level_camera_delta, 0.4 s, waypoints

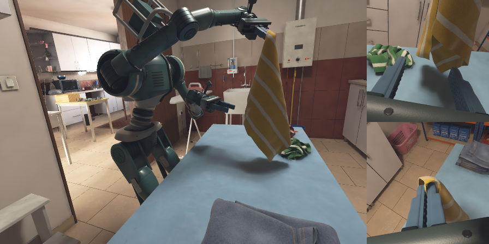R 311 -106 705, 23 55 -80, -96 0 -27, 2. L 195 166 813, 76 23 -60, -62 1 -78, 60. Base. Camera 1172, -2 25 97, 100 8 0

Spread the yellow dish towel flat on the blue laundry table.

R493500492501519501499 L486493479498494498500
